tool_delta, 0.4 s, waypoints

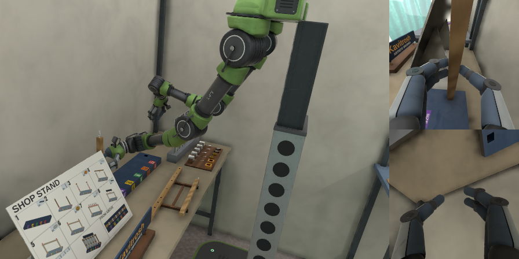R -172 582 1655, -22 97 12, -62 -4 -78, 37, tips 0 -27 145, 12 26 147, -12 26 147. L -334 635 1112, -30 21 -93, -95 0 31, 14, tips 0 15 144, 12 -16 146, -12 -16 146. Base. Camera 794, 4 36 93, 99 -10 0

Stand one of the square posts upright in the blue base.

R500500500500500500501t500500500i500500500m500500500 L500500499500500500503t500503500i500498500m500498500 B500500500
